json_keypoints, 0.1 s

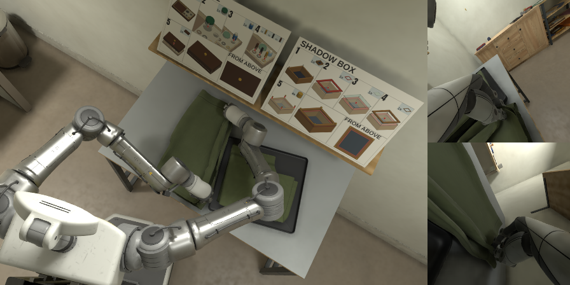R 746 -382 834, 55 -1 -83, 34 91 22, 0, tips 19 52 131, 29 62 136, 7 55 133, -11 55 131. L 335 -338 841, -2 -9 -100, 22 97 -10, 0, tips 17 -40 136, 25 -54 136, 10 -56 137, -11 -51 131. Base. Camera 42 -335 2322, 34 0 -94, 22 -97 8
{"right": {"points": [679.6, -380.7, 934.3, 742.2, -391.0, 832.0, 749.1, -372.8, 836.3], "thumb": [19.1, 52.2, 131.3], "index": [29.3, 62.0, 135.8], "middle": [6.5, 55.3, 132.6], "ring": [-10.9, 54.9, 131.3]}, "left": {"points": [337.5, -326.5, 960.9, 337.0, -328.2, 840.5, 332.6, -347.6, 842.4], "thumb": [16.7, -40.5, 136.0], "index": [24.7, -53.8, 135.5], "middle": [9.6, -56.0, 137.3], "ring": [-11.4, -51.4, 131.1]}, "base": [0.0, 0.0, 0.000]}

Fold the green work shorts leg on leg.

{"right": {"points": [679.9, -385.0, 932.8, 742.8, -391.7, 830.3, 749.4, -373.2, 835.1], "thumb": [20.6, 73.7, 119.9], "index": [21.9, 41.7, 127.1], "middle": [6.2, 52.4, 130.5], "ring": [-10.9, 55.8, 131.3]}, "left": {"points": [335.0, -329.8, 959.6, 335.5, -328.3, 839.2, 331.1, -347.8, 840.6], "thumb": [21.6, -79.8, 117.9], "index": [19.9, -34.0, 126.6], "middle": [5.6, -41.9, 129.9], "ring": [-11.4, -51.5, 130.8]}}
